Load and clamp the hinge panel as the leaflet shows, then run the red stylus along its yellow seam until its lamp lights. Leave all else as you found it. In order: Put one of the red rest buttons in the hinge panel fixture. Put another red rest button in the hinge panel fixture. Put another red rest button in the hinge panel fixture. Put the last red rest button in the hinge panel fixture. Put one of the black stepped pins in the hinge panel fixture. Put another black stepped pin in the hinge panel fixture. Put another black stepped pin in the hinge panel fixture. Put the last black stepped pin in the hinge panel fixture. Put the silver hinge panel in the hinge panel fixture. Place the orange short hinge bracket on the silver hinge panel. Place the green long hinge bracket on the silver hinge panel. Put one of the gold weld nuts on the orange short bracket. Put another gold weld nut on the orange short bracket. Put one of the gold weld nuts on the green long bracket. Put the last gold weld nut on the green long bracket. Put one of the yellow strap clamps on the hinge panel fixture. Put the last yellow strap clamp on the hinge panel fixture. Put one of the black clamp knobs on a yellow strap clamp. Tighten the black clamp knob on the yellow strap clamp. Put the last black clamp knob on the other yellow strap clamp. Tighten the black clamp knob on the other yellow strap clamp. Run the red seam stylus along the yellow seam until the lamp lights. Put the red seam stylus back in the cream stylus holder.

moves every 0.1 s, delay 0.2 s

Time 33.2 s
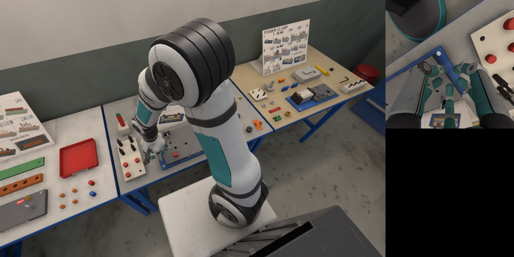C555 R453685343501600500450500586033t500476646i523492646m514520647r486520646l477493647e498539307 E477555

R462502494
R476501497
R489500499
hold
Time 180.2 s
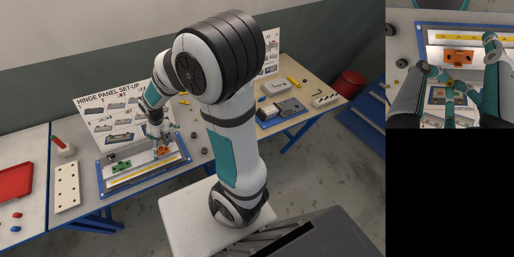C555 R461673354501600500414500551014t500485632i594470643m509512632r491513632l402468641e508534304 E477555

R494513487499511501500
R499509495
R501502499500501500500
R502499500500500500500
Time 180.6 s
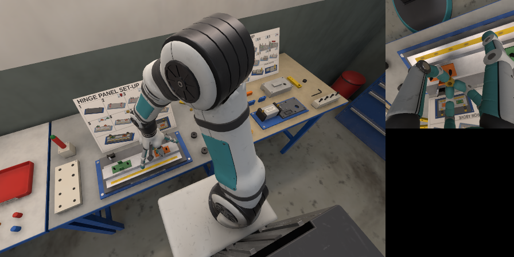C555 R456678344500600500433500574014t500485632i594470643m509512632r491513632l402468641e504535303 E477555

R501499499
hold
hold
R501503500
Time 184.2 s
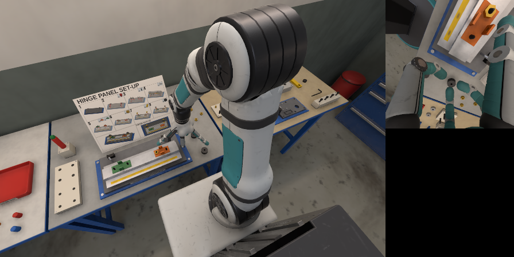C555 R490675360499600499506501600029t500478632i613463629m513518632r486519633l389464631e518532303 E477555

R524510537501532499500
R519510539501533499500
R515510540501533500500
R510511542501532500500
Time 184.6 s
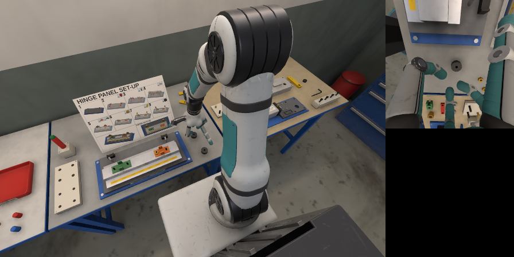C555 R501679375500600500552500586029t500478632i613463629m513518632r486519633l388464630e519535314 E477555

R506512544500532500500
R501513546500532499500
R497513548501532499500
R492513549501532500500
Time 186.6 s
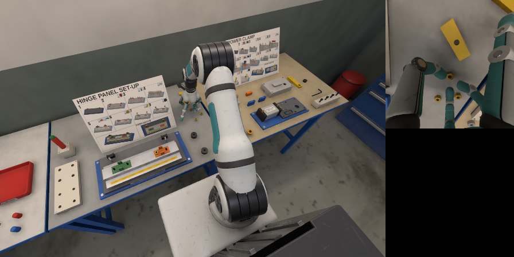C555 R496700428500600500599500483029t500478632i613463629m513518632r486519633l388463630e513569353 E477555

R501505499t500504500m497496500r503496500
Rt500504500m497496500r503496500
R500499499t500504500m497496500r503496500
Rt500504500m497496500r503496500
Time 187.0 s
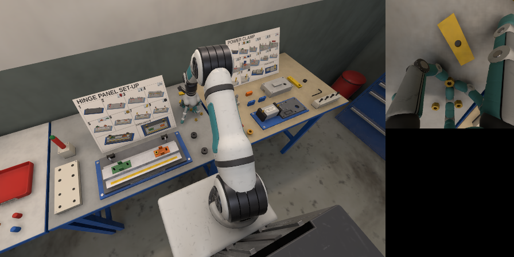C555 R496704428500600500599500484019t500482632i613463629m510514632r490515633l389464631e513572354 E477555

Rt500499500m499500500r500499500
Rt500502498i499501501m499499498r501498498l499500499
Rt500503497i496502504m498498497r502497497l502501502
Ri493502506l504501504
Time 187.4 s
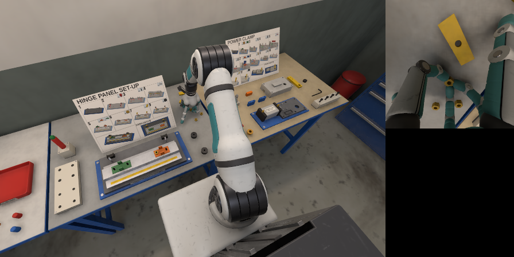C555 R496704428500600501599500484015t500483633i613463629m508512633r491513633l389464631e513572354 E477555

Ri494502505l505502504
R501495499t500503498i494502505m499498499l505502504
R501489499500499500500i494502505l506502504
R502480496500498500500i494502505r501497498l506502505
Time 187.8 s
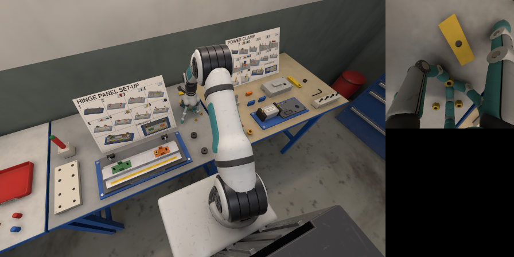C555 R496704428500600500599500484014t500484632i607465634m508511632r491512632l393465634e513572354 E477555

R502472491500496500500i496501503l506502504
R504465479500489500500i499500500l505501503
R505463465500481500500l500499500
R505464457500476500500
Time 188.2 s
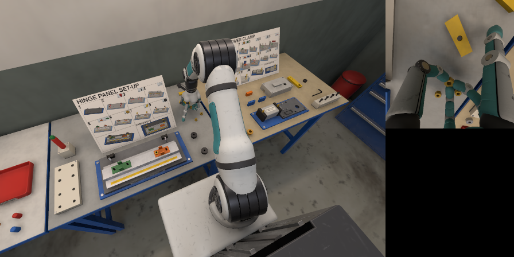C555 R496695425500600501599500489014t500484632i601467639m508511632r491512632l400468640e514566351 E477555

R503466454499474500500
R500467453499473500500
R497468453499472500500
R494472451499470500500
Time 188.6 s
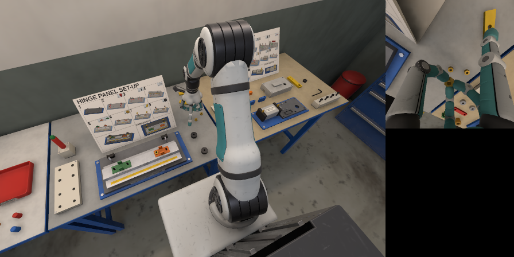C555 R498680407500600501597500524014t500484632i597468642m508511632r491512632l399467639e516550336 E477555

R490478450499469500500
R485488450499468500500
R482498450499467500500
R477504451499466500500
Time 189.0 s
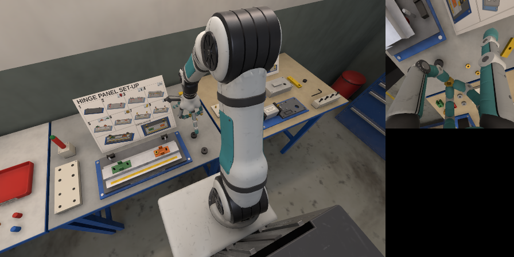C555 R494669387500600501577500564014t500484632i597468642m508511632r491512632l399466639e518537318 E477555

R473505452499466500500
R469505454499467500500
R467505457499468500500
R465507461499469501500
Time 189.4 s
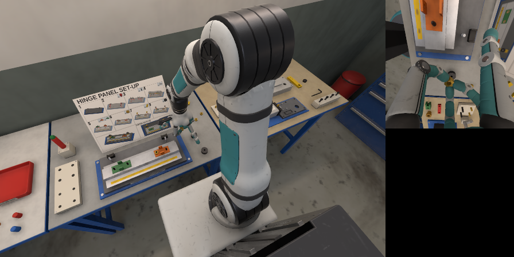C555 R484671366500600500537500593014t500484632i597468642m508511632r491512632l399466639e517533307 E477555

R466510466499473501500
R475514477500481501500
R486515488500490501500
R495510495499496501500
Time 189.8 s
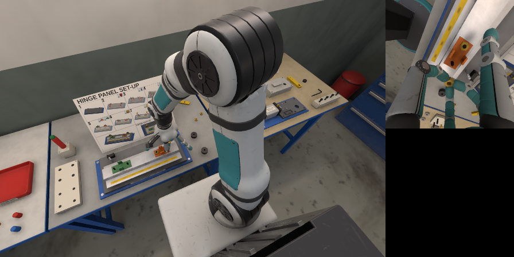C555 R469675351501600500495500600014t500484632i597468642m508511632r491512632l399466639e512533302 E477555

hold
hold
hold
R501503501
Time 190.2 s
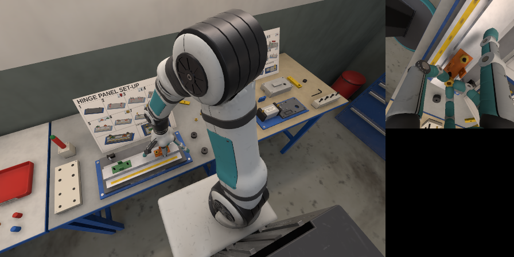C555 R467679348500600500489500599014t500484632i597468642m508511632r491512632l399466639e508534304 E477555

R500507501
R500510501
R501510500501500500500
R502510499
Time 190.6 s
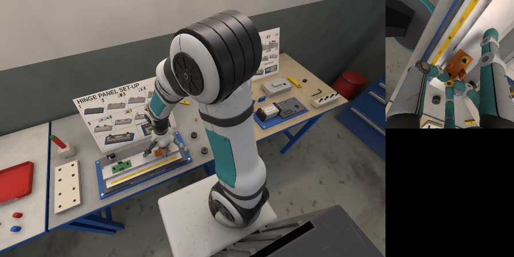C555 R466681349500600499489501599014t500484632i597468642m508511632r491512632l399466639e507535305 E477555

R501508499
R501505500
hold
hold
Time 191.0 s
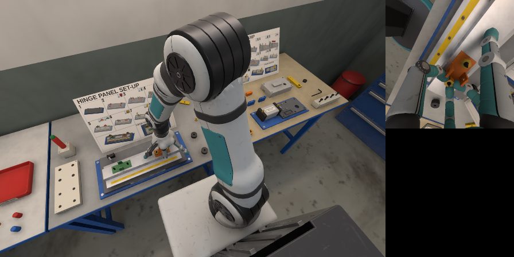C555 R466685349500600500489500599014t500484632i598468641m508511632r491512632l399466639e504536308 E477555

hold
R501501499t500502499i500501500m500499500r501498499
Rt500499500i501500500m500499500r500499500
Rm500501500r500501500
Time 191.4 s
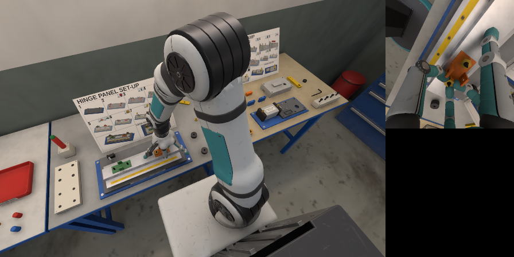C555 R466685349499600500489500599014t500484632i598467641m508511632r491512632l399466639e504537309 E477555

Rm501501500r499501500
Rt500499500i499500501
Ri499500501m501502500r499502500
Rt500496500m502504500r497503500
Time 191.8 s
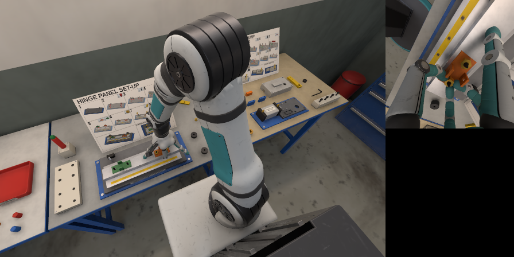C555 R466685349499600500489500599016t500483632i599467640m509512633r490513633l399466639e504537309 E477555

Ri499500501
Ri498501501m502502500r498502500
R502492500
R503482501500499499500t500499500i500501500m501501500r500501500l499500499
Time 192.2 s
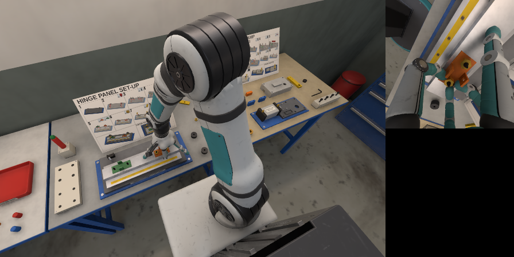C555 R466685349499600500489500599024t500479632i600467640m511515632r488516633l399466639e504537309 E477555

R506474506500494499500t500498500i505499496m502503500r499502500l494498495
R510471512500488499500i513496491l492498493
R515480522500480500500i511496492
R520492531500472500500i514495489l494498495
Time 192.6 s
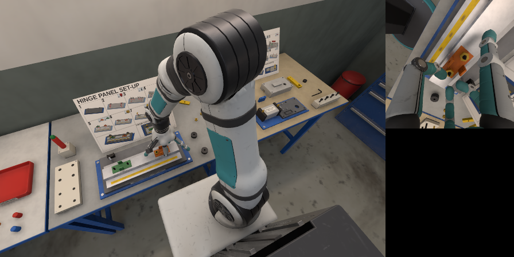C555 R468677351500600500483500599027t500478632i596469642m512517632r487517633l398466638e508534305 E477555

R523499535500469500500i509497493l496499497
R523502536500468500500i507498494l496499496
R524506535501467500500i504499496l496499497
R524510535501467500500l496499497
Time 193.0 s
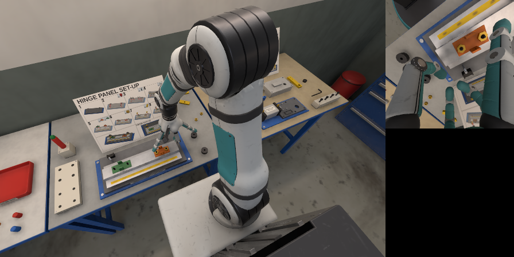C555 R476674364499600499446500584030t500477632i609464632m513518633r487518633l394465635e512534307 E477555

R524513535501468500500
R524516535501468499500l496499496
R524517535501468499500l496499496
R523518535500467500500i503499498l497499497
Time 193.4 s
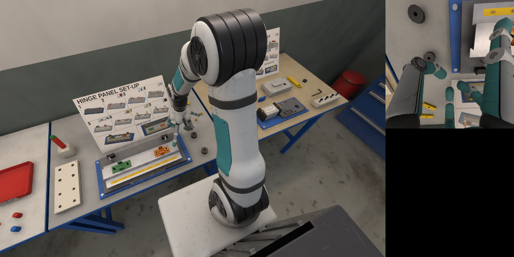C555 R485679379499600499413500549030t500477632i609464632m513518633r487518633l390465632e513538317 E477555

R523518535500467500500
R523517535501468500500i503499497
R523517534501468500500
R522516532501470500500
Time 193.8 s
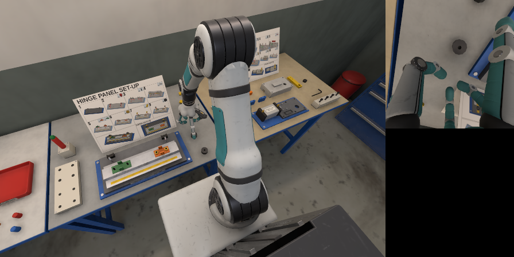C555 R495687394500600499400500502030t500477632i611464631m513518633r487518633l387464629e514546330 E477555

R517512525501477500500
R512507516501485500500
R506503507501492500500
hold
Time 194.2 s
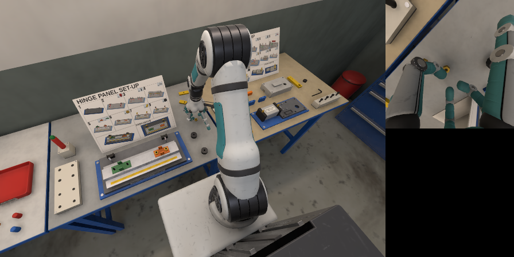C555 R503693407500600499407500464030t500477632i612463630m513518633r487518633l387464629e517554340 E477555

hold
hold
hold
R500505499
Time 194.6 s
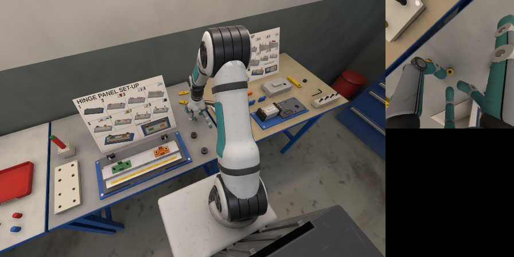C555 R504694408500600500408500460030t500477632i612463629m513518633r487518633l387464629e517555342 E477555

R500511499
R501518499
R501521499t500501500m499499500r501498500
R501518499t500505500m497496500r503496500
